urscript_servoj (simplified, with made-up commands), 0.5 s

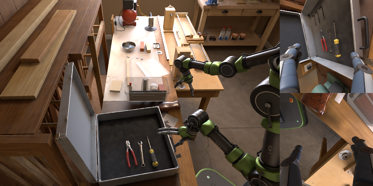R joints 0 39 36 0 -115 0, 600 -221 86, 0 0 -100, 100 0 0, 126, tips 0 -75 146, 12 74 147, -12 74 147. L joints -8 -26 127 -6 -95 40, 396 258 171, 62 41 -66, -56 -35 -75, 126, tips 0 75 145, 12 -74 147, -12 -74 147. Torso joints 816. Camera 98 817 1108, 49 -53 -69, -73 -69 1
right: servoj([0.0007, 0.6882, 0.6271, -0.0008, -2.0137, -0.0005])
right: rq_move(0)
right: set_thumb([0.000, -0.075, 0.146])
right: set_index([0.012, 0.074, 0.147])
right: set_middle([-0.012, 0.074, 0.147])
left: servoj([-0.1359, -0.4452, 2.2091, -0.1035, -1.6559, 0.6945])
left: rq_move(0)
left: set_thumb([0.000, 0.075, 0.145])
left: set_index([0.012, -0.074, 0.147])
left: set_middle([-0.012, -0.074, 0.147])
set_torso([0.816])

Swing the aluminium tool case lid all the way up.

right: servoj([-0.0006, 0.6843, 0.6342, 0.0003, -2.0167, 0.0009])
left: servoj([-0.1514, -0.4437, 2.0735, -0.0957, -1.5277, 0.7518])
left: set_index([0.012, -0.074, 0.146])
left: set_middle([-0.012, -0.074, 0.146])
